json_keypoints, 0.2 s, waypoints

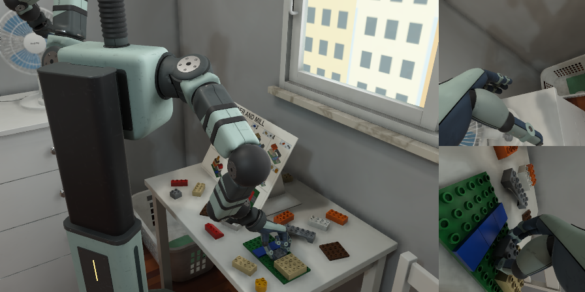R 84 -450 21, -23 -35 -91, 81 -59 3, 25, tips 10 18 104, 19 54 104, 6 56 104, -8 36 47. L 275 432 465, 0 0 -100, -100 0 0, 81, tips 13 10 103, 18 -89 104, 3 -90 105, -11 -90 102. Base. Camera -792 -671 792, 82 38 -43, 41 -91 -1
{"right": {"points": [111.4, -408.3, 130.0, 66.2, -437.2, 20.3, 102.4, -463.7, 21.6], "thumb": [10.1, 17.5, 104.2], "index": [18.7, 54.3, 103.6], "middle": [6.0, 55.6, 103.5], "ring": [-8.4, 35.7, 47.2]}, "left": {"points": [274.6, 432.1, 585.5, 224.3, 431.6, 465.5, 324.9, 431.6, 465.5], "thumb": [12.6, 10.3, 103.3], "index": [17.7, -89.0, 104.3], "middle": [3.3, -89.5, 105.3], "ring": [-10.5, -90.1, 102.1]}, "base": [0.0, 0.0, 0.000]}

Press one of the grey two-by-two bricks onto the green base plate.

{"right": {"points": [109.1, -410.1, 119.1, 68.1, -442.4, 10.0, 92.6, -460.1, 10.2], "thumb": [14.1, 44.5, 96.2], "index": [17.7, 43.3, 101.6], "middle": [5.0, 45.6, 100.5], "ring": [-8.3, 34.8, 48.1]}, "left": {"points": [274.9, 429.4, 586.8, 224.5, 429.3, 466.9, 325.1, 429.3, 466.8]}, "base": [-0.2, -0.2, 0.000]}
